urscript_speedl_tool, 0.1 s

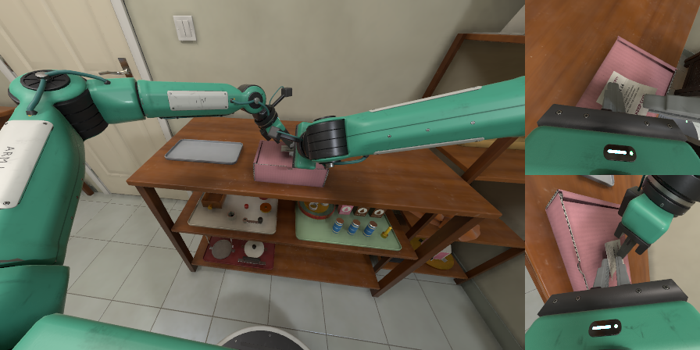R 96 288 460, -13 59 79, 9 -79 61, 13. L 97 308 526, 63 76 14, 22 0 -98, 0. Base. Head 8 40. Camera 399, 0 65 76, 100 0 0

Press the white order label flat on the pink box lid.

speedl(in_tool([0.001, 0.000, -0.048, 0.00, 0.00, 0.00]), a=5) # right
rq_move(224) # right
speedl(in_tool([0.000, 0.000, 0.000, 0.00, 0.00, 0.00]), a=5) # left
rq_move(255) # left
set_base([0.000, 0.000, 0.00])
set_head([0.00, 0.00])
